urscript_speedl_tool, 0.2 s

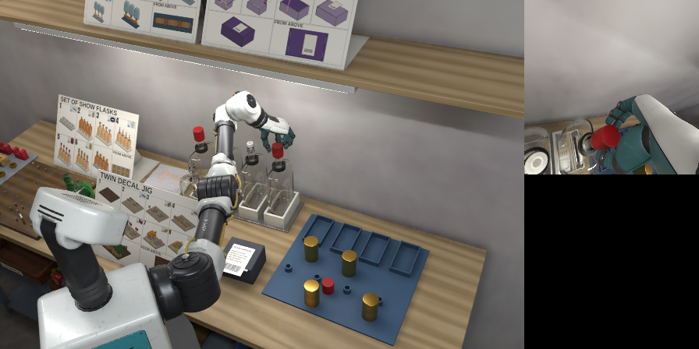R -32 1016 1332, 0 100 0, 93 0 37, 39, tips 16 19 124, 24 73 125, 6 74 125, -10 42 57, -22 41 52. Base. Camera 1328, -5 65 76, 100 8 0

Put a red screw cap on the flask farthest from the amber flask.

speedl(in_tool([-0.002, -0.004, 0.000, 0.00, -0.01, -0.83]), a=5)
rq_move(138)
set_thumb([-0.005, 0.003, -0.001])
set_index([0.000, 0.000, 0.000])
set_middle([0.000, 0.000, 0.000])
set_ring([0.000, -0.006, 0.018])
set_little([-0.003, -0.004, 0.021])
set_base([0.000, 0.000, 0.00])
